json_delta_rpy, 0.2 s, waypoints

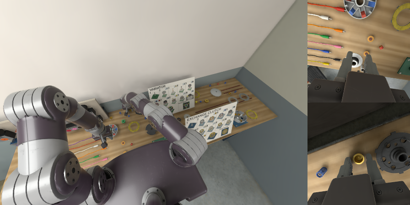R 582 4 871, 16 -3 -99, -19 -98 0, 34. L 311 179 1046, -1 0 -100, 0 -100 0, 29. Base. Camera 11 -24 1754, 54 -20 -82, -34 -94 0

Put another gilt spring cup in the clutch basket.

{"right": {"position": {"x": -0.1, "y": -0.2, "z": 0.8}, "rotation": {"roll": 0.3, "pitch": 0.6, "yaw": 0.2}, "grip": 0.13}, "left": {"position": {"x": 0.6, "y": 0.4, "z": 0.3}, "rotation": {"roll": 0.0, "pitch": -0.5, "yaw": -0.4}}, "base": {"forward": 0.2, "left": 0.6, "turn_left": 0.0}}
